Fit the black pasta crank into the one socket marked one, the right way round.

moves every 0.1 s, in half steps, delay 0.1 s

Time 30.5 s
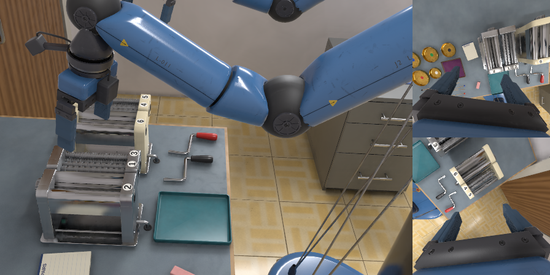C539 R470626508478597490409483537094e555602502 L458626400483599503538503592094e541600391

hold
L501508502489502503500
L504520507473502510500
L507528512459506514500
L509534515448512518500
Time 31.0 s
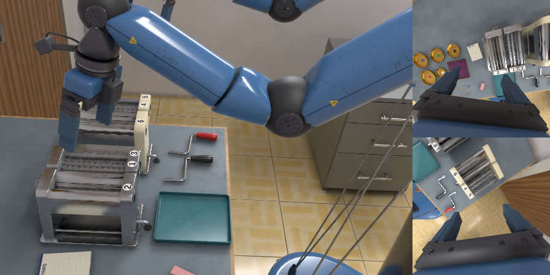C539 R470626508478597490409483537094e555602502 L458630401477596486539523589094e545604396

L509534515442518516500
R502498500 L509532515440522516500
L507530514441524514500
L507528514442528510500
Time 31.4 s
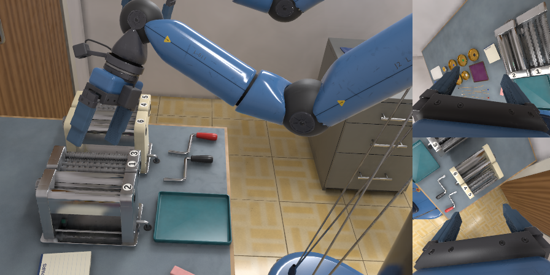C539 R470626508478597490409483537094e555602502 L460638405461578451547563563094e555610405

L507526514443530506500
L506526516443532506500
L504524517445534505500
L505522520446536501500
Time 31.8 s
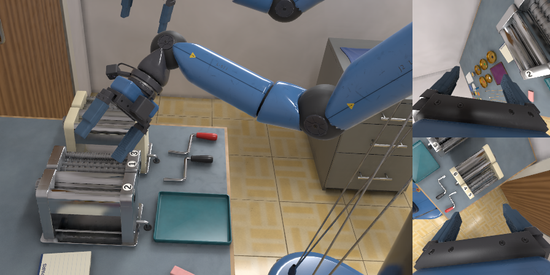C539 R470626508478597490409483537094e555602502 L461643408444550434554583517094e564615408

L505522520446536501500
L505522520449536499500
L505522522449538497500
L502522523447538497500
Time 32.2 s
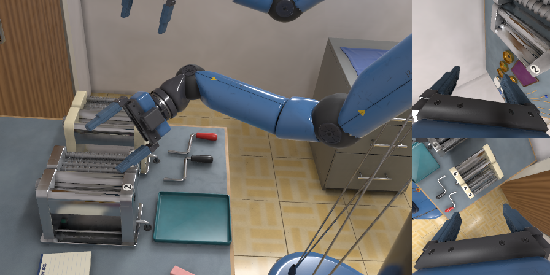C539 R470626508478597490409483537094e555602502 L462648413426524438553579468094e572619407

L504522524448538495500
L504524526450540493500
L504524526450540493500
L506524524450538493500
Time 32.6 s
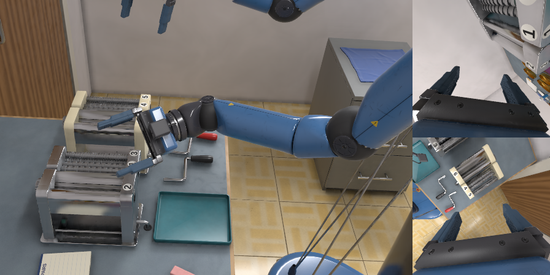C539 R470626508478597490409483537094e555602502 L463654419410506457539555426094e578623403

L506524524451538492500
L506526526451540492500
L506524526454538493500
L507522522461532492500
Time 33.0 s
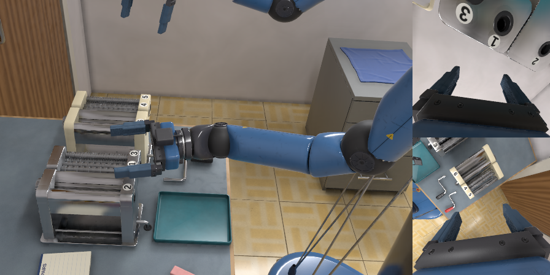C539 R470626508478597490409483537094e555602502 L464659425401501484516520403094e584625397

L506518518468526494500
L505514512476520496500
L504508507484512496500
hold
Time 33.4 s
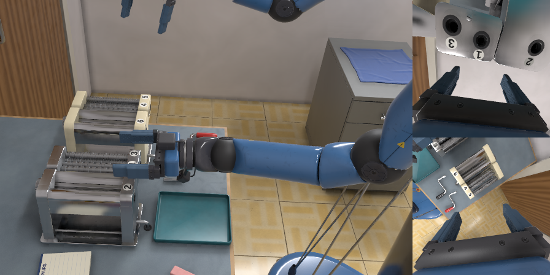C539 R470626508478597490409483537094e555602502 L465663428400504499501500400094e588627394

hold
L504500501500500500491
L529500509502500500500
L555502520505496497483
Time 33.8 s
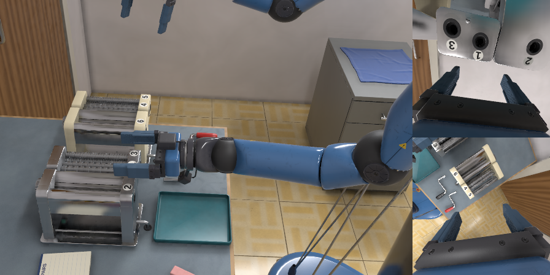C539 R470626508478597490409483537094e555602502 L467663429400504499501500400094e590627394

L570518541509492490500
L575534562510490484485
L574542573510490478500
L573546577509492471491
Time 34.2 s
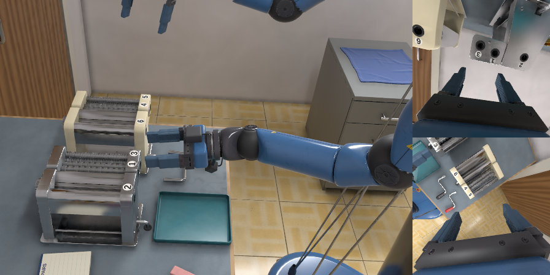C539 R470626508478597490409483537094e555602502 L484669441402516493508507401068e595628395

L575546579507494465500
L575548577504496460491
L577548577503502455500
L579548578500506452492
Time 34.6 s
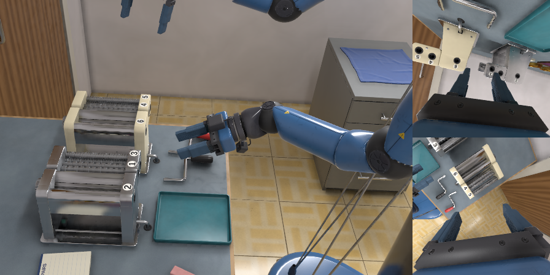C539 R470626508478597490409483537094e555602502 L501680458411544492513507401050e596627401

L576544575498510452500
L569542569495514453491
L557534558496514460500
L544526544496512468500
